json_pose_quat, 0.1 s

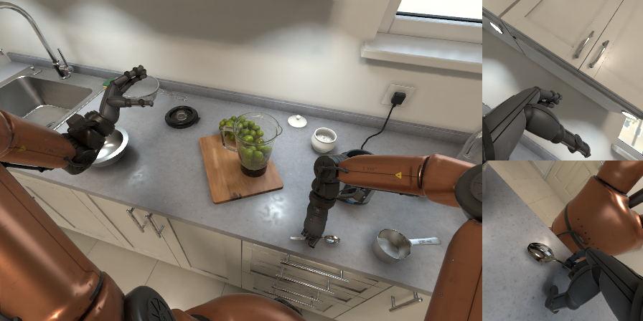R 398 -86 2, 16 -1 -99, -98 10 -16, 23, tips 13 14 93, 14 62 93, 5 37 58, -8 34 54. L 463 383 351, 57 -81 13, -74 -58 -34, 81, tips 13 10 103, 18 -89 104, 3 -89 105, -11 -90 102. Camera 55 23 659, 63 19 -76, 29 -96 0
{"right": {"position": [0.398, -0.086, 0.002], "rotation": [0.053, -0.667, 0.741, -0.057], "gripper": 0.023, "thumb": [0.013, 0.014, 0.093], "index": [0.014, 0.062, 0.093], "middle": [0.005, 0.037, 0.058], "ring": [-0.008, 0.034, 0.054]}, "left": {"position": [0.463, 0.383, 0.351], "rotation": [0.224, 0.523, -0.399, 0.719], "gripper": 0.081, "thumb": [0.013, 0.010, 0.103], "index": [0.018, -0.089, 0.104], "middle": [0.003, -0.089, 0.105], "ring": [-0.011, -0.090, 0.102]}}

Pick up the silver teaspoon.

{"right": {"position": [0.399, -0.086, 0.003], "gripper": 0.038, "thumb": [0.012, 0.007, 0.092], "index": [0.012, 0.079, 0.092], "middle": [0.005, 0.036, 0.063], "ring": [-0.008, 0.034, 0.055]}}
